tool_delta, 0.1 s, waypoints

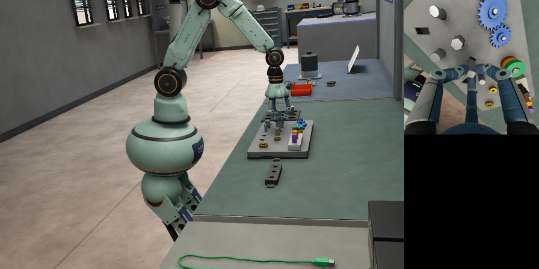R 258 506 1799, -1 100 0, 24 0 -97, 14, tips 0 -16 146, 14 8 146, -11 7 146. Base. Camera 572, -3 29 96, 99 11 0

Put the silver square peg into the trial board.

R501501505500500512487t500511495i485490491m512494493 B500500500
